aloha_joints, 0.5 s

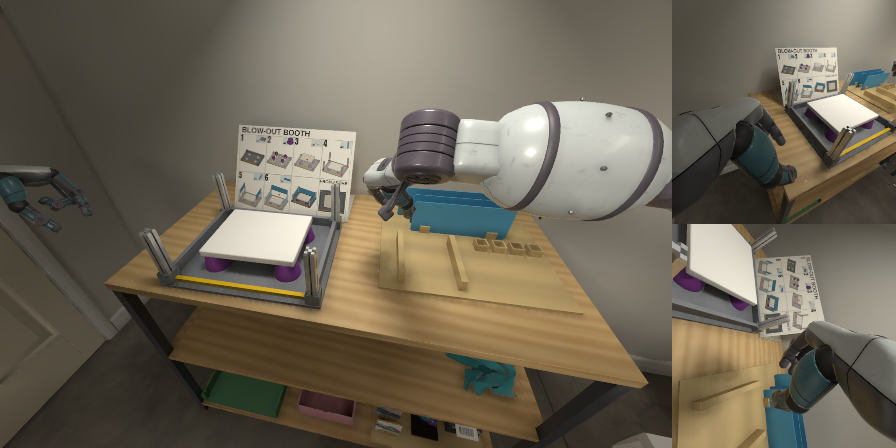R joints 124 56 -90 125 45 -81 35, 725 -228 208, 28 -48 -83, 89 45 4, 40, tips 21 26 153, 30 88 154, 6 84 154. L joints 93 48 -25 49 94 -96 -23, 824 522 187, -28 -49 -82, -87 49 0, 25, tips 22 -26 154, 22 -90 155, 9 -54 93. Torso joints 405. Base. Head -9 36. Camera 233 -13 532, 80 -12 -59, -15 -99 0
[1.624, 0.838, -0.441, 0.858, 1.649, -1.683, -0.397, 0.21, 0.022, -0.026, 0.154, 0.022, -0.090, 0.155, 0.009, -0.054, 0.093, 2.161, 0.981, -1.572, 2.179, 0.779, -1.413, 0.605, 0.34, 0.021, 0.026, 0.153, 0.030, 0.088, 0.154, 0.006, 0.084, 0.154, 0.405, 0.000, 0.000, 0.000, -0.150, 0.629]

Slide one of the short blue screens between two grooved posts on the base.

[1.625, 0.838, -0.440, 0.857, 1.650, -1.683, -0.398, 0.21, 0.021, -0.026, 0.154, 0.022, -0.090, 0.155, 0.008, -0.054, 0.093, 2.150, 0.979, -1.581, 1.960, 0.755, -1.528, 0.722, 0.14, 0.021, 0.039, 0.153, 0.030, 0.075, 0.155, 0.006, 0.076, 0.155, 0.406, 0.000, 0.000, 0.000, -0.153, 0.629]
